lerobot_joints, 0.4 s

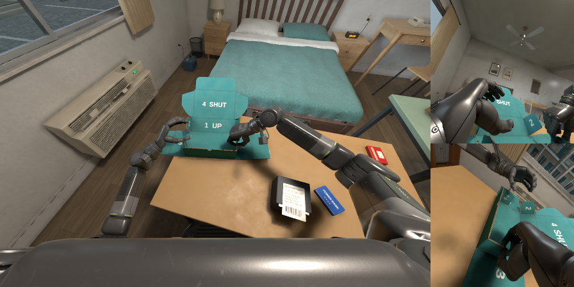R joints 49 37 -59 92 80 -63 -34, 452 -99 848, -4 1 -100, 25 97 0, 0, tips 16 38 105, 19 52 108, 7 45 63, -10 42 56, -22 42 51. L joints 3 16 -4 92 123 -40 -51, 481 127 929, 32 -93 -20, -76 -13 -63, 56, tips 15 -11 125, 21 -82 126, 4 -83 125, -13 -83 122, -27 -84 109. Torso joints 329. Base. Head 0 54. Camera 70 0 1410, 57 0 -82, 0 -100 0
{"right_j1.pos": 49.2, "right_j2.pos": 37.3, "right_j3.pos": -59.4, "right_j4.pos": 92.2, "right_j5.pos": 79.9, "right_j6.pos": -62.8, "right_j7.pos": -34.1, "right_grip.pos": 0, "right_thumb_x.pos": 16.0, "right_thumb_y.pos": 38.2, "right_thumb_z.pos": 105.4, "right_index_x.pos": 19.3, "right_index_y.pos": 51.9, "right_index_z.pos": 107.6, "right_middle_x.pos": 6.8, "right_middle_y.pos": 45.1, "right_middle_z.pos": 63.0, "right_ring_x.pos": -10.4, "right_ring_y.pos": 42.3, "right_ring_z.pos": 55.8, "right_little_x.pos": -22.0, "right_little_y.pos": 42.0, "right_little_z.pos": 50.9, "left_j1.pos": 2.9, "left_j2.pos": 16.4, "left_j3.pos": -3.6, "left_j4.pos": 91.8, "left_j5.pos": 123.4, "left_j6.pos": -39.6, "left_j7.pos": -51.3, "left_grip.pos": 58, "left_thumb_x.pos": 14.9, "left_thumb_y.pos": -11.5, "left_thumb_z.pos": 124.6, "left_index_x.pos": 20.7, "left_index_y.pos": -82.1, "left_index_z.pos": 125.5, "left_middle_x.pos": 4.2, "left_middle_y.pos": -82.5, "left_middle_z.pos": 125.4, "left_ring_x.pos": -12.5, "left_ring_y.pos": -83.0, "left_ring_z.pos": 121.6, "left_little_x.pos": -27.2, "left_little_y.pos": -84.4, "left_little_z.pos": 108.9, "t1.pos": 329.3, "forward.pos": 0.0, "left.pos": 0.0, "turn_left.pos": 0.0, "pan.pos": 0.0, "tilt.pos": 54.0}

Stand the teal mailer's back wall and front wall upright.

{"right_j1.pos": 51.2, "right_j2.pos": 35.4, "right_j3.pos": -60.1, "right_j4.pos": 89.5, "right_j5.pos": 87.0, "right_j6.pos": -69.7, "right_j7.pos": -48.9, "right_grip.pos": 0, "right_thumb_x.pos": 20.7, "right_thumb_y.pos": 60.8, "right_thumb_z.pos": 89.1, "right_index_x.pos": 24.0, "right_index_y.pos": 31.7, "right_index_z.pos": 90.7, "right_middle_x.pos": 6.8, "right_middle_y.pos": 45.2, "right_middle_z.pos": 63.0, "right_ring_x.pos": -10.6, "right_ring_y.pos": 42.5, "right_ring_z.pos": 55.7, "right_little_x.pos": -21.6, "right_little_y.pos": 42.0, "right_little_z.pos": 50.7, "left_j1.pos": 2.9, "left_j2.pos": 16.4, "left_j3.pos": -3.6, "left_j4.pos": 91.8, "left_j5.pos": 123.4, "left_j6.pos": -39.6, "left_j7.pos": -51.3, "left_grip.pos": 58, "left_thumb_x.pos": 14.8, "left_thumb_y.pos": -11.2, "left_thumb_z.pos": 124.6, "left_index_x.pos": 20.6, "left_index_y.pos": -81.4, "left_index_z.pos": 125.5, "left_middle_x.pos": 4.3, "left_middle_y.pos": -82.4, "left_middle_z.pos": 124.6, "left_ring_x.pos": -12.6, "left_ring_y.pos": -82.5, "left_ring_z.pos": 121.6, "left_little_x.pos": -27.5, "left_little_y.pos": -84.4, "left_little_z.pos": 108.9, "t1.pos": 329.2, "forward.pos": 0.0, "left.pos": 0.0, "turn_left.pos": 0.0, "pan.pos": 0.0, "tilt.pos": 54.0}
